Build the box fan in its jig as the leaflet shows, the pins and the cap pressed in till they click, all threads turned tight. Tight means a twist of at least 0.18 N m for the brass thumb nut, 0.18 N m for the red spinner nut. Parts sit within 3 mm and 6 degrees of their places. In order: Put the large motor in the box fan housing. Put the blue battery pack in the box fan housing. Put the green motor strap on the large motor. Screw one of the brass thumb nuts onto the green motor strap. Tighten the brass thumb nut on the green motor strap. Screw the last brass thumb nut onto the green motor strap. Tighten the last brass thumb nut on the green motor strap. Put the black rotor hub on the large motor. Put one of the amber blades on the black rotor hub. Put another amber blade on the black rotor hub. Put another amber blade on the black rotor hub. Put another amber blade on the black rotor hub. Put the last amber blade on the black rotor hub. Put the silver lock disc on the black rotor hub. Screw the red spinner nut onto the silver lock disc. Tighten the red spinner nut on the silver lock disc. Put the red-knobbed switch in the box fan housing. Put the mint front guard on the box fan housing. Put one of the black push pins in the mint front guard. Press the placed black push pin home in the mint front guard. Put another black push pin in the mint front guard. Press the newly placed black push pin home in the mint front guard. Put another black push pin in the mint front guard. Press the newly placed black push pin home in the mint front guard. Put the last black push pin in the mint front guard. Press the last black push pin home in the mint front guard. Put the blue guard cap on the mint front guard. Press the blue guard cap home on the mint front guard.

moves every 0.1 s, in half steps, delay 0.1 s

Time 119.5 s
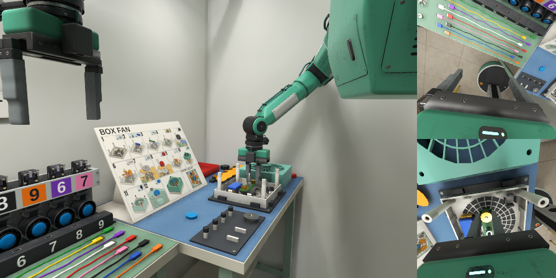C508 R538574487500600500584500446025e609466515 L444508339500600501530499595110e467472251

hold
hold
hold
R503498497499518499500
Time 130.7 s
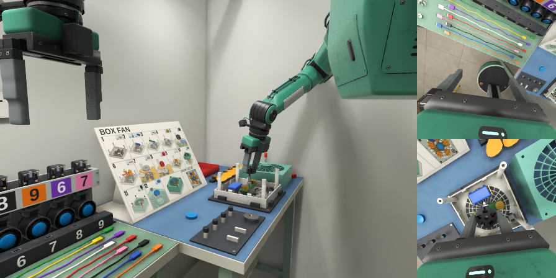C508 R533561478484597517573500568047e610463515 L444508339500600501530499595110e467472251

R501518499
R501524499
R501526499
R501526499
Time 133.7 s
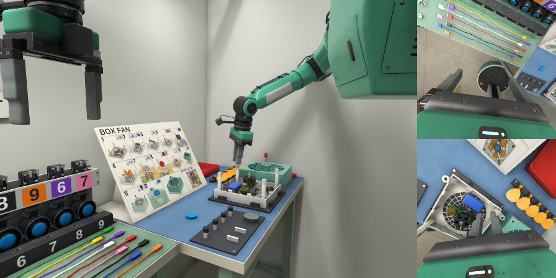C508 R522556495490599511463486592019e607461516 L444508339500600501530499595110e467472251

R474498543505408487500
R473498541503408489500
R473498541503408489500
R473500541502408490500
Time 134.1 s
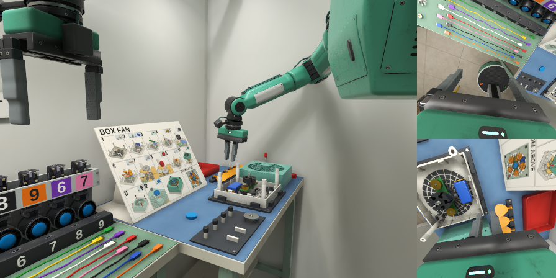C508 R516556504493599508414490549019e604464516 L444508339500600501530499595110e467472251

R473506541502406490500e469514501
R473518541500408492500
R473532541500408492500
R473548541499406493500
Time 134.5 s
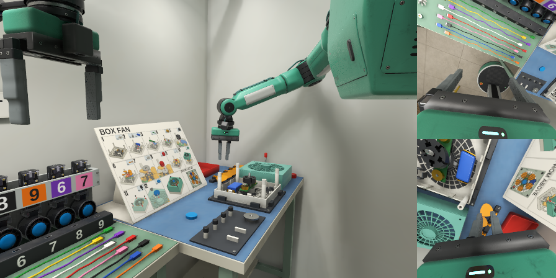C508 R511558513496600505401497486019e598467516 L444508339500600501530499595110e467472251

R474556540499410496500
R477556537499416496500
R480544529500430497500
R485530522499446499500
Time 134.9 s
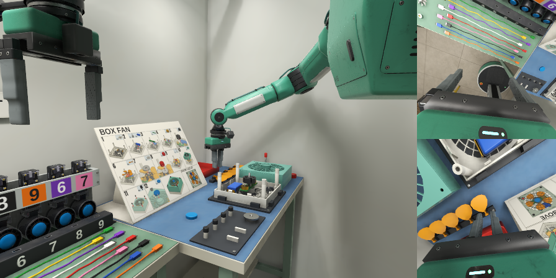C508 R505569522499600501428500430019e590475515 L444508339500600500530499595110e467472251

R491516514500466500500
R495506507500482500500
hold
hold
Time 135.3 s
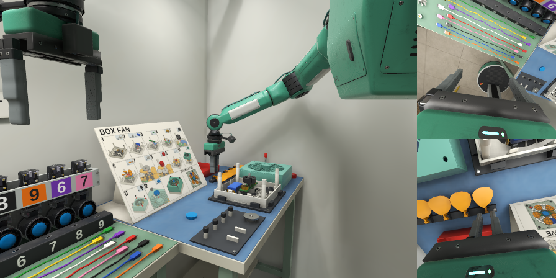C508 R503574525500600500451500413019e586478513 L444508339500600500530499595110e467472251

hold
R501498499
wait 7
R501500499
R501506499
R503514497
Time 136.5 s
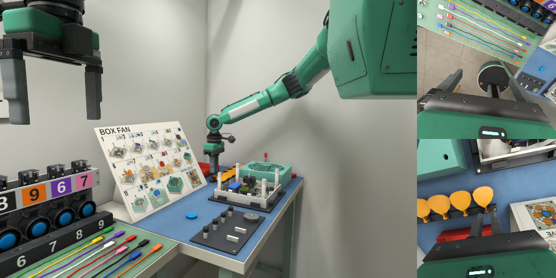C508 R502575526500600500451500413019e585479513 L444508339500600500530499595110e467472251

R503518497
R503516497
R501510499
hold
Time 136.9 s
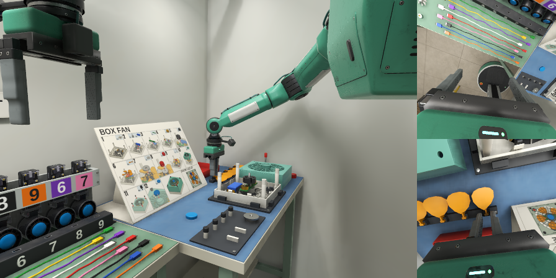C508 R503578525500600500451500413019e584480513 L444508339500600500530499595110e467472251

R500500497
R500498497500502500481
hold
hold
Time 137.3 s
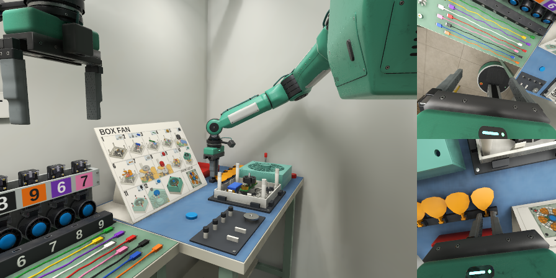C508 R503579525500600500451500413013e584481513 L444508339500600500530499595110e467472251

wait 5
R503498497
hold
hold
R502496496
hold
hold
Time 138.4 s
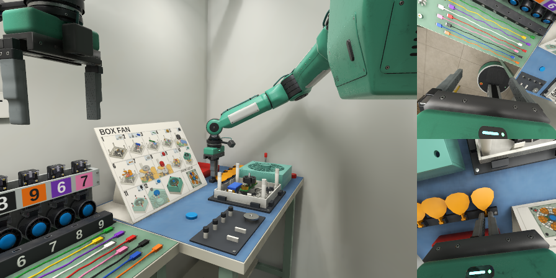C508 R503579525500600500450500413008e584481513 L444508339500600500530499595110e467472251

R501490499
R503484497
R503476497
R503472497500502500500
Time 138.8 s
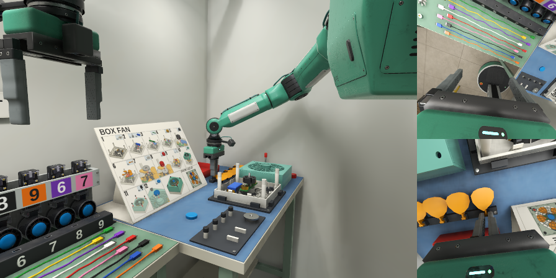C508 R503578525500600500450500413008e585480513 L444508339500600500530499595110e467472251

R508454490500512500500
R512436478500524500500
R522430461500546500500
R531436448500564500500
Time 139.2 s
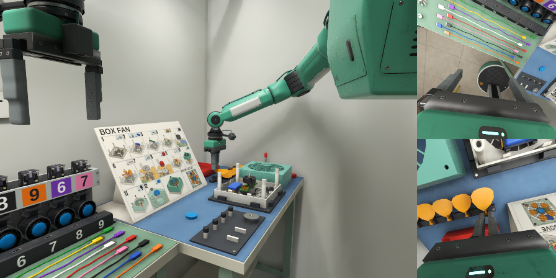C508 R504569523500600500443500418008e588476514 L444508339500600500530499595110e467472251

R537454437500580500500
R541472430499590499500
R543488426499594499500
R543494426499594499500e521480502
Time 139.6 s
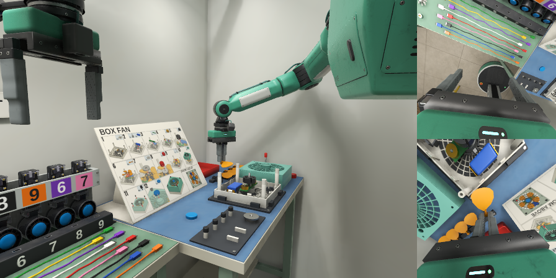C508 R511559511500600501409500458008e597469516 L444508339500600501530499595110e467472251

R545498424500596500500
R545498424500598500500
R545498424499596499500
R543498426499596499500
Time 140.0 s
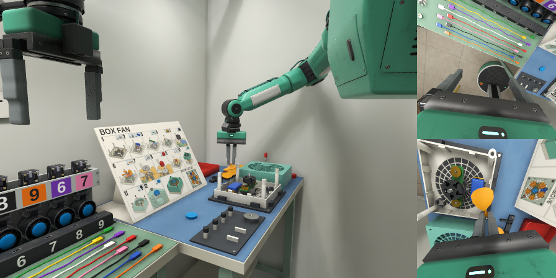C508 R519559496500600501403500525008e602465516 L444508339500600500530499595110e467472251

R541502430500592500500
R537504434500584500500
R531508448497566500500
R523510463497546500500
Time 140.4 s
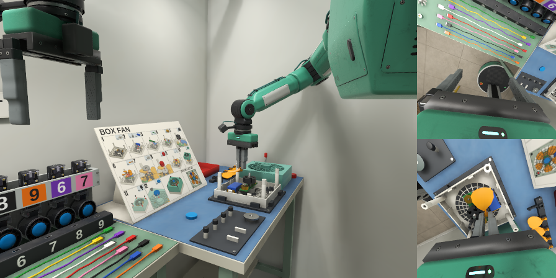C508 R528559482500600501438499578008e604465516 L444508339500600500530499595110e467472251

R514508479500526500500
R506504489500512500500
R502502496500504500500
hold
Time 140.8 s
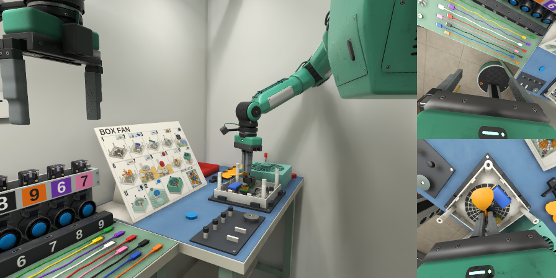C508 R531561476500600500457500590008e605466515 L444508339500600501530499595110e467472251

R501498499
hold
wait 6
R503504500500502500500
R503512500
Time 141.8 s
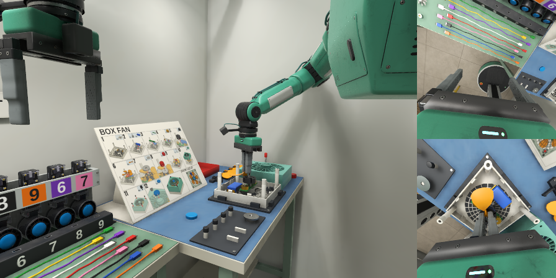C508 R530562476500600500457500591008e605466515 L444508339500600501530499595110e467472251

R503514500500502500500
R501510499
R501512499
R501514499
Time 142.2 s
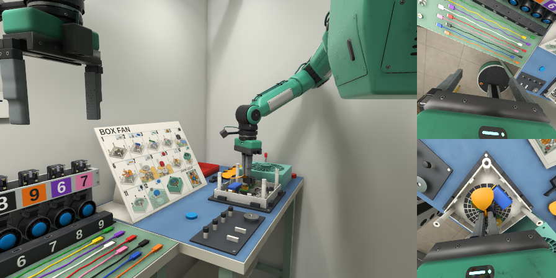C508 R531564477500600500459500591008e604468515 L444508339500600501530499595110e467472251

R501510499
hold
hold
hold
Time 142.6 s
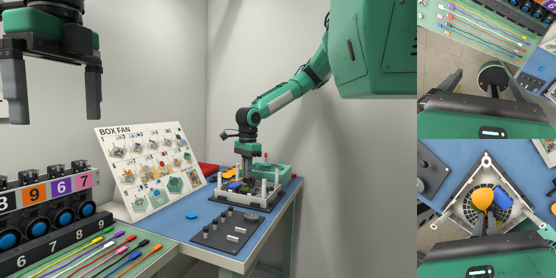C508 R531566477500600500459500591008e604469515 L444508339500600501530499595110e467472251

R501498499500500500510
hold
R501498499
hold
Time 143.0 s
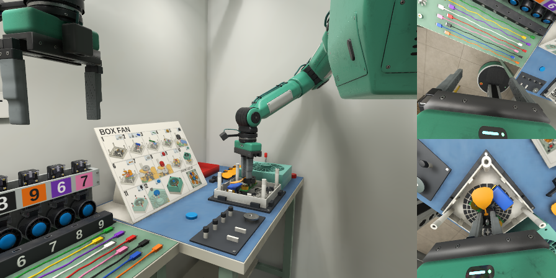C508 R531566477500600500459500591018e604469515 L444508339500600501530499595110e467472251

R501494499
R501486499
R500472500
R500460503500502500500
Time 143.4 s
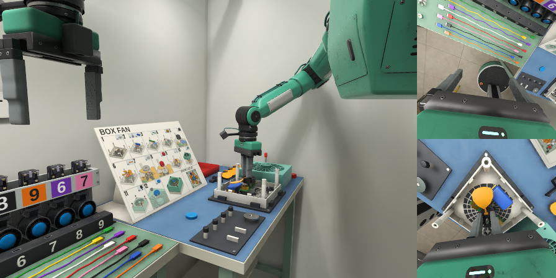C508 R531565477500600500459501591018e604468515 L444508339500600500530499595110e467472251

R496460517500508500500
R490468534500516500500
R480480556500526500500
R472490577501536499500
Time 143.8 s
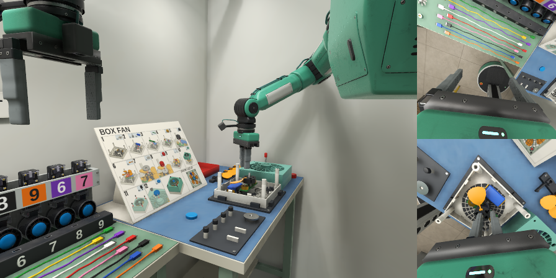C508 R529558482500600499466501594018e606464516 L444508339500600501530499595110e467472251

R467496592501542499500
R466498602501546501500
R464504606501548501500
R462510607501548501500
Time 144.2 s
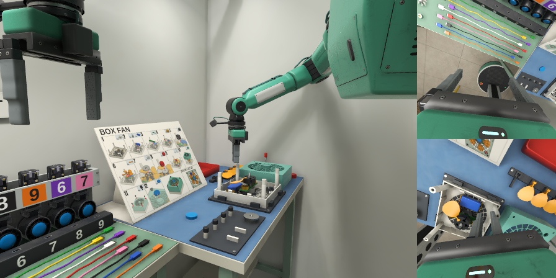C508 R522557502500600500496500600018e605463516 L444508339500600501530499595110e467472251

R462524607500548500500
R462540607500548500500
R464550597503544500500e446548495
R469554585503538500500
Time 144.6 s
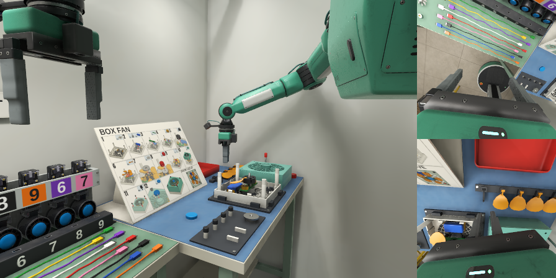C508 R514564524501600499530501595018e600469515 L444508339500600501530499595110e467472251

R476548565503530500500
R487538542503520500500
R493522522503510500500
R498510510501504501500
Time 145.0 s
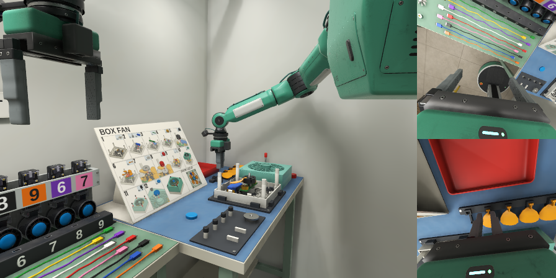C508 R510573537501600500548500588018e591478514 L444508339500600500530499595110e467472251

R499502501501502501500
hold
R500498497
hold
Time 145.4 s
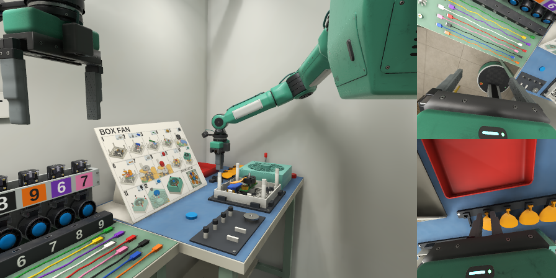C508 R509574538500600501549499587018e590479513 L444508339500600500530499595110e467472251

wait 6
R501502499
R503506497
R503514497
R503518497
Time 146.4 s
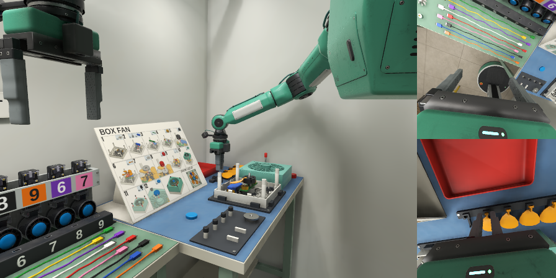C508 R509575538500600501549499587018e590479513 L444508339500600500530499595110e467472251

R503518497
R503510497
R503504497
hold
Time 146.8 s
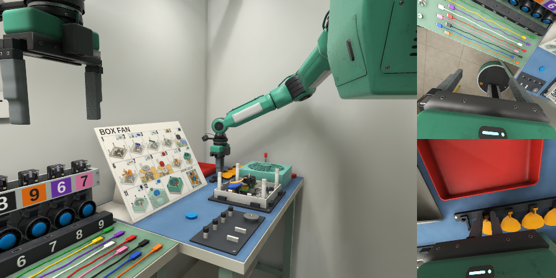C508 R510579538500600501549499587018e589481513 L444508339500600500530499595110e467472251

hold
R500496497500500500482
hold
hold
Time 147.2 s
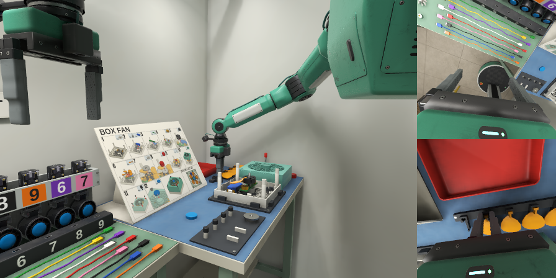C508 R510579537500600500549499587009e589481512 L444508339500600500530499595110e467472251

R501498499
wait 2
R501490499
R501484499
R501476499
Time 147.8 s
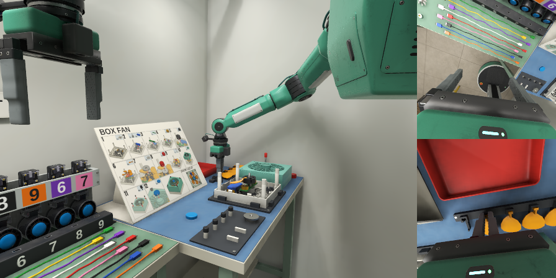C508 R510579538500600500549499587008e589481513 L444508339500600500530499595110e467472251

R503472497
R505454493500498500500
R506438486
R514422468500496500500
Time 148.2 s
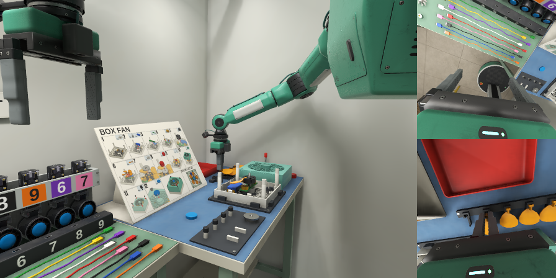C508 R510573537500600501549499587008e591478514 L444508339500600500530499595110e467472251

R525420447500492500500
R535432425500488500500
R544450406499486499500
R549470393497486500500
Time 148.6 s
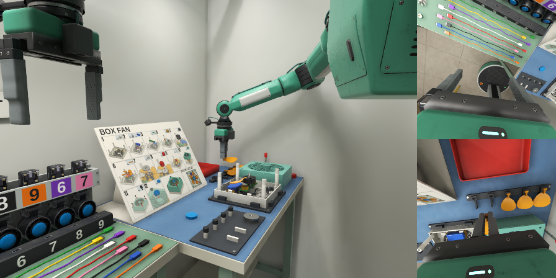C508 R514558528500600501544499590008e600468516 L444508339500600500530499595110e467472251

R550486389497484500500
R552496388499484499500
R553498386499484499500
R553500389499484501500
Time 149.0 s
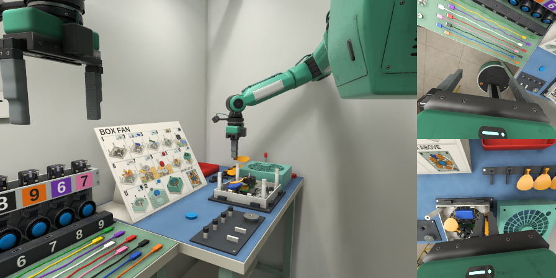C508 R524554506500600501534499594008e608460516 L444508339500600500530499595110e467472251

R550506395499484501500
R541518408499486499500
R533528426499490499500
R522528450500494500500
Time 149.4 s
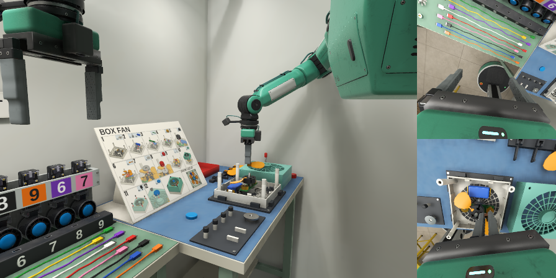C508 R534556485500600500523500597008e610458516 L444508339500600501530499595110e467472251

R514524471500496500500
R508516488
hold
R501502499
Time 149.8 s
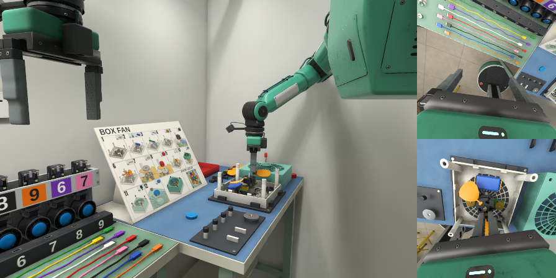C508 R537561478500600500520500598008e609462515 L444508339500600501530499595110e467472251

hold
hold
hold
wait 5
R502500496501498501500
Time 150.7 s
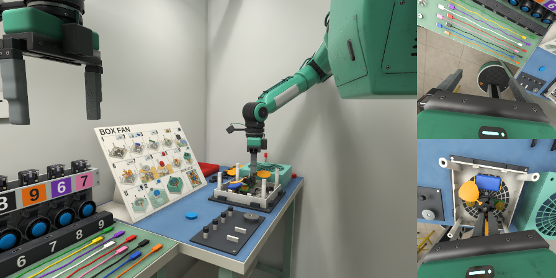C508 R537562478500600500520500598008e609462515 L444508339500600501530499595110e467472251

R502502496503496503500
R500504497503498503500
R500506497
R501508499
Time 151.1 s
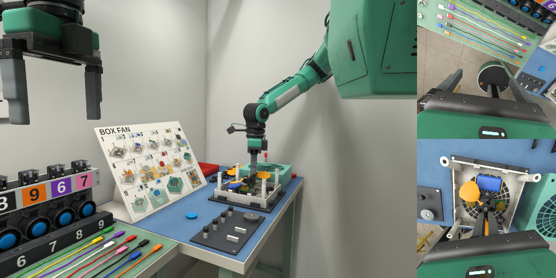C508 R537563477499600501519499598008e609463515 L444508339500600501530499595110e467472251

R501510499
R501512499
R501514499
R501510499
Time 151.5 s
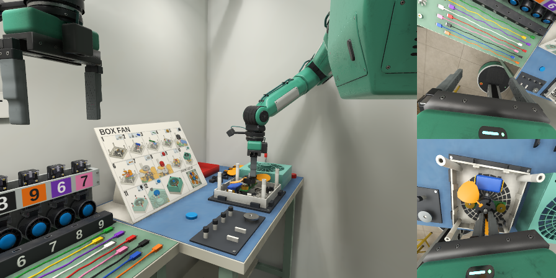C508 R537565477499600501519499598008e608464515 L444508339500600501530499595110e467472251

hold
hold
hold
R501498499501500501510
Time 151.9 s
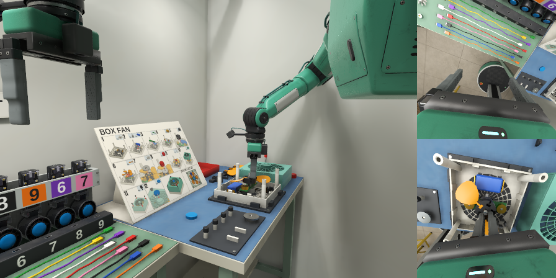C508 R537566477499600501519499598008e608465515 L444508339500600501530499595110e467472251

hold
hold
hold
R501492499
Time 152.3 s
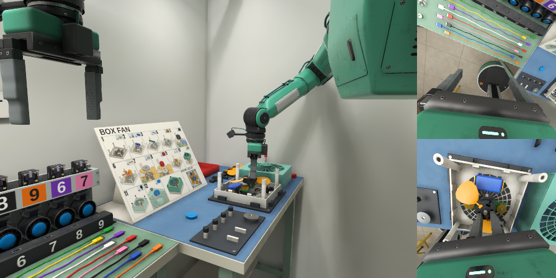C508 R537566477498600502519498598018e608465515 L444508339500600501530499595110e467472251

R501484499
R500470500
R500458506
R496458522500502500500
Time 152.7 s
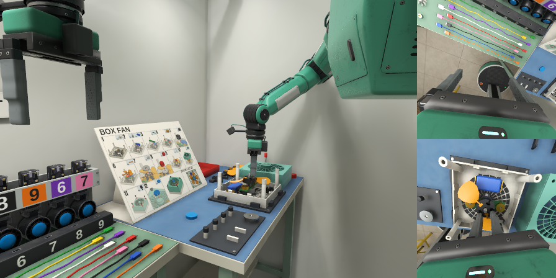C508 R536562478498600502519499598018e609463515 L444508339500600500530499595110e467472251

R489470545500506500500
R480482570499510499500
R475492591499512499500
R468496608500514500500
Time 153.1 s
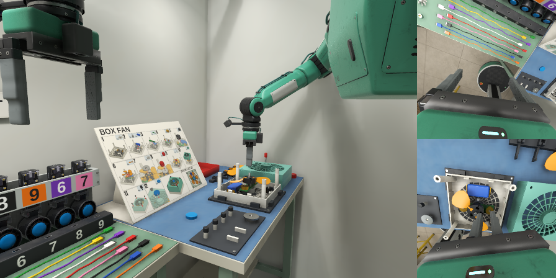C508 R533557489499600501524499597018e611458515 L444508339500600501530499595110e467472251

R468498616500516500500
R468504616500516500500
R466510617500514500500
R466526617500514500500e462534502
